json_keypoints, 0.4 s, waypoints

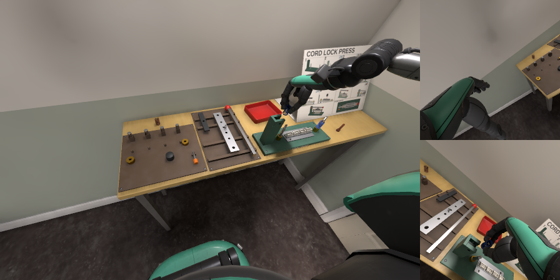R 442 -411 174, 1 1 -100, 100 4 1, 10, tips 15 35 125, 24 59 126, 6 60 125, -10 42 59, -22 40 54. L 351 349 370, 0 0 -100, -100 0 0, 96, tips 15 12 123, 21 -106 124, 4 -106 125, -13 -107 122, -28 -104 102. Base. Head -18 42. Camera 143 -26 480, 60 -23 -77, -31 -95 5
{"right": {"points": [441.0, -411.6, 294.4, 427.1, -411.5, 174.2, 457.0, -410.2, 174.5], "thumb": [14.7, 34.6, 125.1], "index": [24.2, 59.1, 125.8], "middle": [6.0, 60.1, 125.2], "ring": [-9.7, 41.8, 59.1], "little": [-21.7, 40.2, 54.2]}, "left": {"points": [351.2, 349.6, 490.0, 293.1, 349.1, 370.1, 409.1, 349.0, 370.0], "thumb": [15.1, 12.0, 123.1], "index": [21.1, -105.7, 124.2], "middle": [4.0, -106.2, 125.3], "ring": [-12.5, -106.9, 121.5], "little": [-28.1, -104.4, 102.2]}, "base": [0.0, 0.0, 0.000], "head": [-0.315, 0.734]}

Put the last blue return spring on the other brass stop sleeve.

{"right": {"points": [434.9, -440.0, 255.8, 425.6, -439.9, 135.7, 445.6, -440.5, 135.8], "thumb": [16.5, 42.3, 123.2], "index": [23.0, 53.6, 124.0], "middle": [5.9, 57.9, 124.3], "ring": [-9.7, 41.9, 58.9], "little": [-21.5, 40.2, 54.2]}, "left": {"points": [351.7, 348.9, 490.0, 293.6, 348.8, 370.0, 409.6, 348.9, 369.9]}, "base": [0.6, 0.4, -0.001]}
